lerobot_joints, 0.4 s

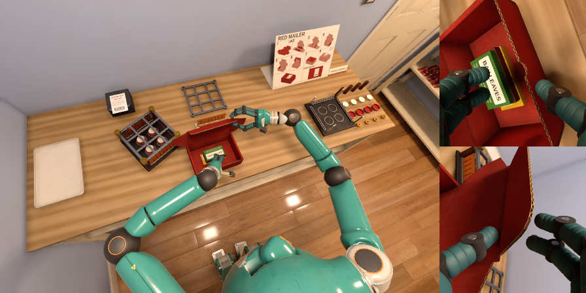R joints 63 42 -29 71 116 -52 -39, 645 -76 255, 35 91 -21, 35 8 93, 31, tips 0 -23 144, 12 29 147, -12 21 144. L joints 83 52 -70 110 69 -61 51, 505 32 129, 38 -38 -85, -77 37 -51, 45, tips 0 32 146, 12 -30 147, -12 -31 147. Torso joints 482. Base. Camera 266 184 974, 36 -20 -91, -33 -94 8
{"right_j1.pos": 62.8, "right_j2.pos": 42.0, "right_j3.pos": -28.5, "right_j4.pos": 70.6, "right_j5.pos": 116.5, "right_j6.pos": -51.9, "right_j7.pos": -39.3, "right_grip.pos": 25, "right_thumb_x.pos": 0.0, "right_thumb_y.pos": -23.3, "right_thumb_z.pos": 143.9, "right_index_x.pos": 11.5, "right_index_y.pos": 29.3, "right_index_z.pos": 146.8, "right_middle_x.pos": -11.5, "right_middle_y.pos": 20.7, "right_middle_z.pos": 144.5, "left_j1.pos": 83.1, "left_j2.pos": 52.1, "left_j3.pos": -69.8, "left_j4.pos": 109.5, "left_j5.pos": 69.5, "left_j6.pos": -60.8, "left_j7.pos": 50.7, "left_grip.pos": 36, "left_thumb_x.pos": 0.0, "left_thumb_y.pos": 31.6, "left_thumb_z.pos": 145.6, "left_index_x.pos": 11.5, "left_index_y.pos": -30.4, "left_index_z.pos": 146.6, "left_middle_x.pos": -11.5, "left_middle_y.pos": -30.6, "left_middle_z.pos": 146.9, "t1.pos": 482.1, "forward.pos": 0.0, "left.pos": 0.0, "turn_left.pos": 0.0}

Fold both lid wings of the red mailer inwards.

{"right_j1.pos": 62.8, "right_j2.pos": 46.2, "right_j3.pos": -25.1, "right_j4.pos": 68.7, "right_j5.pos": 118.4, "right_j6.pos": -61.9, "right_j7.pos": -47.2, "right_grip.pos": 38, "right_thumb_x.pos": 0.0, "right_thumb_y.pos": -32.7, "right_thumb_z.pos": 145.6, "right_index_x.pos": 11.5, "right_index_y.pos": 32.0, "right_index_z.pos": 146.8, "right_middle_x.pos": -11.5, "right_middle_y.pos": 31.6, "right_middle_z.pos": 146.5, "left_j1.pos": 82.6, "left_j2.pos": 64.7, "left_j3.pos": -69.5, "left_j4.pos": 115.1, "left_j5.pos": 74.0, "left_j6.pos": -53.1, "left_j7.pos": 15.6, "left_grip.pos": 37, "left_thumb_x.pos": 0.0, "left_thumb_y.pos": 32.5, "left_thumb_z.pos": 145.7, "left_index_x.pos": 11.5, "left_index_y.pos": -31.5, "left_index_z.pos": 146.3, "left_middle_x.pos": -11.5, "left_middle_y.pos": -31.9, "left_middle_z.pos": 147.0, "t1.pos": 482.0, "forward.pos": 0.0, "left.pos": -0.1, "turn_left.pos": 0.0}
